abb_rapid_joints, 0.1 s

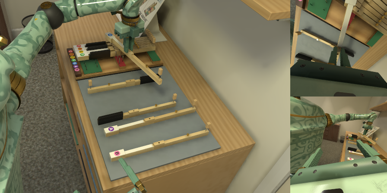R joints 58 36 -27 117 -73 87 -95, 396 -62 241, -41 91 -7, 83 41 38, 110. L joints 142 72 -118 72 -124 123 75, 509 567 166, 1 -1 -100, 87 50 0, 11. Torso joints 185. Base. Camera 399 -382 814, 15 71 -69, 99 -12 10
T_ROB_R: MoveAbsJ [57.9,35.6,-27.1,117.4,-72.7,86.7,-94.7], vmax, fine, tool0;
T_ROB_R: g_MoveTo 110.0;
T_ROB_L: MoveAbsJ [142.0,71.9,-117.6,72.0,-124.4,123.5,75.2], vmax, fine, tool0;
T_ROB_L: g_MoveTo 11.3;
Set_torso [184.9];
Set_base [0.0,0.0,0.0];

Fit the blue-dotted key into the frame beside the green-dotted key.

T_ROB_L: MoveAbsJ [141.9,74.3,-115.9,69.8,-127.6,125.2,89.5], vmax, fine, tool0;
T_ROB_L: g_MoveTo 0.1;
Set_base [-0.1,0.0,0.0];
